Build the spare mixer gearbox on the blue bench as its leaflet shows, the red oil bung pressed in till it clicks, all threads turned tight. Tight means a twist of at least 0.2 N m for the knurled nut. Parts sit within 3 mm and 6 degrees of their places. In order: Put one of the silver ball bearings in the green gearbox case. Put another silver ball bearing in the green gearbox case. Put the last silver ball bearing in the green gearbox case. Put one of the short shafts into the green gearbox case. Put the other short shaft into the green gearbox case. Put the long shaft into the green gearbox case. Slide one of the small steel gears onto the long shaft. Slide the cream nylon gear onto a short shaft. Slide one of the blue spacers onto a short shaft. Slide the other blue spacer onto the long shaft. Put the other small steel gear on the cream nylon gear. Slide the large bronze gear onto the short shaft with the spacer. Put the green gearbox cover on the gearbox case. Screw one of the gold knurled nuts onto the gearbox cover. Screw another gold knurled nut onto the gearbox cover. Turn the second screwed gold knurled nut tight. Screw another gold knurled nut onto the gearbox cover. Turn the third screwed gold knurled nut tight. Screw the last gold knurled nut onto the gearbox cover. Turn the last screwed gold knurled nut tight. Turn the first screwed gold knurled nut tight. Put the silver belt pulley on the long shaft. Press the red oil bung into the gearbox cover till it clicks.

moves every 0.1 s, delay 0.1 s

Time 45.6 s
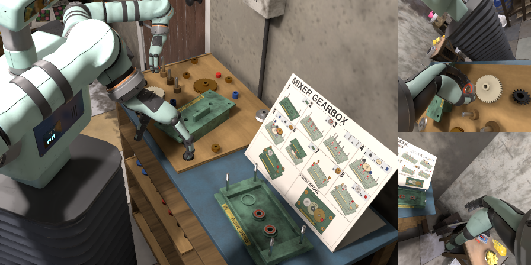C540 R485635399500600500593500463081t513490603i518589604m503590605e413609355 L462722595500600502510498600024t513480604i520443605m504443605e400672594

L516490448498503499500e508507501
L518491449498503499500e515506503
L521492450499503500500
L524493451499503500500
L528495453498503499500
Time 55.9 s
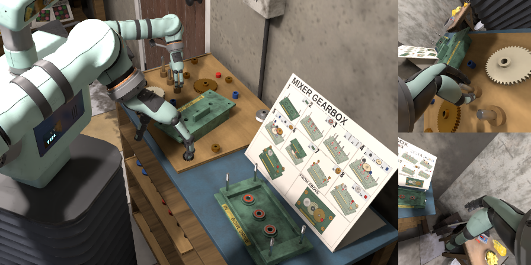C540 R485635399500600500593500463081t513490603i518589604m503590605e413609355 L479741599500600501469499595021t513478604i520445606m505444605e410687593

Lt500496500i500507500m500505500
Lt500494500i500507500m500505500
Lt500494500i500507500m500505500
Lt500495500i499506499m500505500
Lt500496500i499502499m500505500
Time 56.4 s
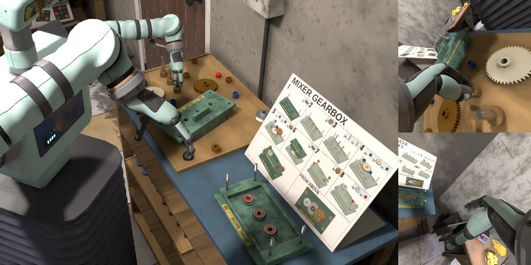C540 R485635399500600500593500463081t513490603i518589604m503590605e413609355 L479741599500600500469499595007t513472605i521454607m505452605e410687593

Lt500497499i499502499m500502500
Lt500493498i499506499m500502499
L499497500
L499491500m500502498
L499483499
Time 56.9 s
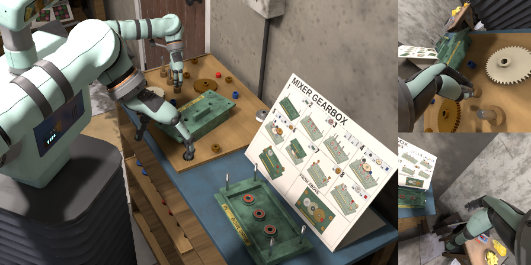C540 R486635399500600500593500463081t513490603i518589604m503590605e413609355 L479740600500600500469499595005t512471605i521455606m506453606e410687593

L499477498t501494498
L500473497500501499500
L502468492
L505465484500502500500
L510468472499503500500t502493498
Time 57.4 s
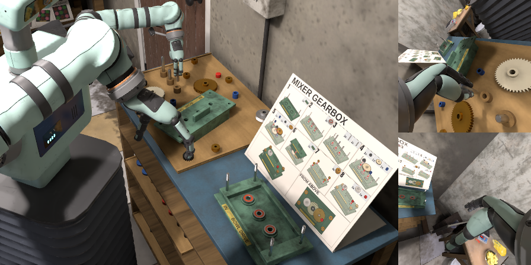C540 R485635399500600500593500463081t513490603i518589604m503590605e413609355 L480726597501600501470499595005t512472605i521456606m506453605e409679595

L514473461499503500500m499503499e508498502
L517481455500503500500e513509500
L519488453500503500500
L520493451499503500500t502493498
L519496450499502500500
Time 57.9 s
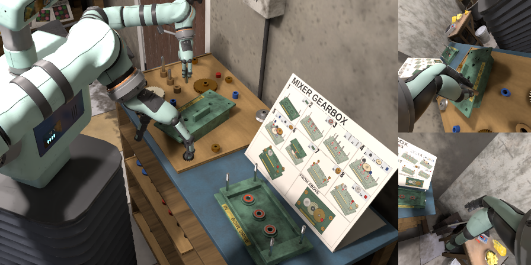C540 R485635399500600500593500463081t513490603i518589604m503590605e413609355 L490716575500600502476499597004t513471605i521456606m505453605e414677596

L519497450499502500500
L519497450499503499500
L519498450499503499500
L519498450499503499500
L519498451499503499500
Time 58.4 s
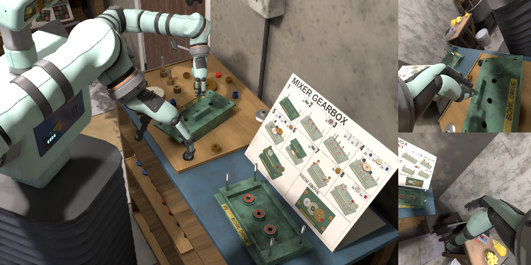C540 R486635399500600500593500463081t513490603i518589604m503590605e413609355 L501716547500600501481499598004t513471605i521456606m505453605e431677597

L519498450499502499500e543499491
L519498450499502499500e545501487
L520498451499503499500e546500484
L520498451499503499500e545505480
L519498450499502499500
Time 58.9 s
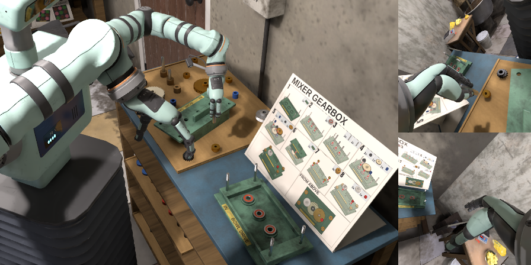C540 R486635399500600500593500463081t513490603i518589604m503590605e413609355 L513716520499600501486499599004t513471605i521456606m505453605e455675592

L519497449499502499500
L520497450499503499500
L520498450499503499500
L519498450499502499500
L519498449499503499500
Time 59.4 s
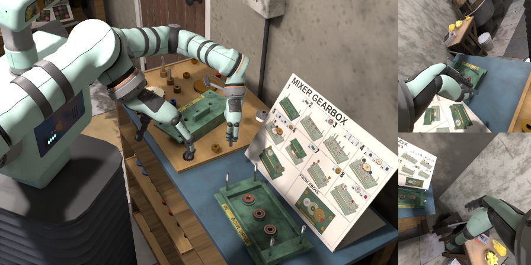C540 R486635399500600500593500463081t513490603i518589604m503590605e413609355 L524716493499600501491499600004t513471605i521456606m505453605e479682575

L520498450
L520498450500502498500e526511450
L519498450500503498500
L519499449499503499500t500494498i498505498
L519501450499503499500
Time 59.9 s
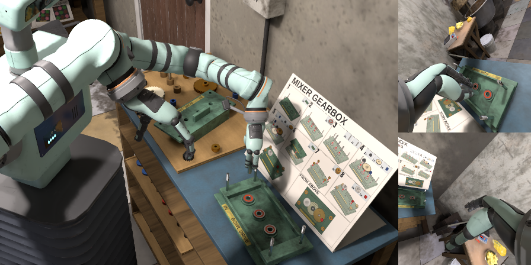C540 R486635399500600500593500463081t513490603i518589604m503590605e413609355 L536716466499600501497499600004t513471604i521456606m505453605e495687549

L519505451500503498500
L518511453500503498500
L516519458
L513526465500502499500
L507527480
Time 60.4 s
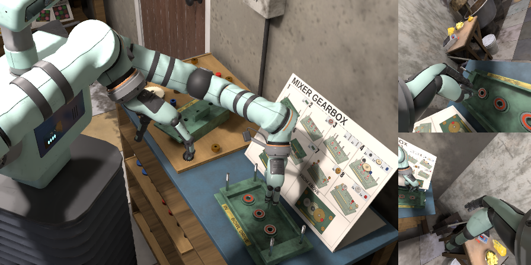C540 R485635399500600500593500463081t513490603i518589604m503590605e412609355 L546723441499600500502500600004t512471604i521456606m505453605e501687520

L502523492500501498500
L499512499
L499503501
Lt501495499i499504499
hold
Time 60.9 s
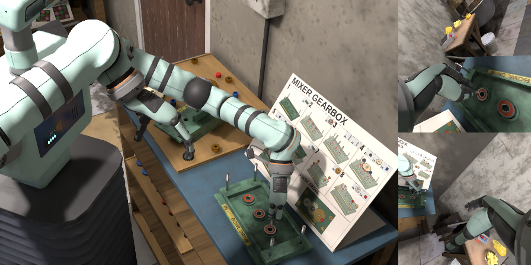C540 R485635399500600500593500463081t513490603i518589604m503590605e412609355 L548732438500600501503499600004t512471604i521456606m505453605e500689512

L498499500
L497504500
L496508501
L497508502
L499506501
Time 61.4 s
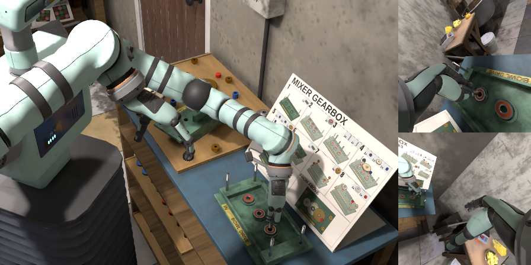C540 R485635399500600500593500463081t513490603i518589604m503590605e412609355 L547735437500600501503499600004t512472605i521457606m505454605e499690512

L499504500
L498502500
L498502501
L499502501
L500502501
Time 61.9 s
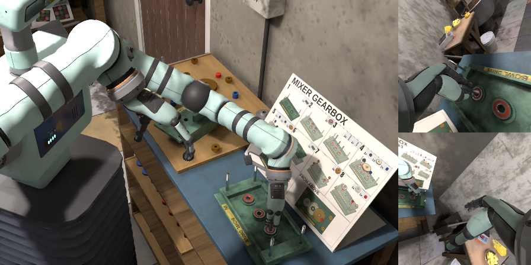C540 R485635399500600500593500463081t513490603i518589604m503590605e412609355 L547738437500600501503499600004t512472605i521457606m505454605e498691511

L500501502
L499501501
L499501501
L499500501
hold
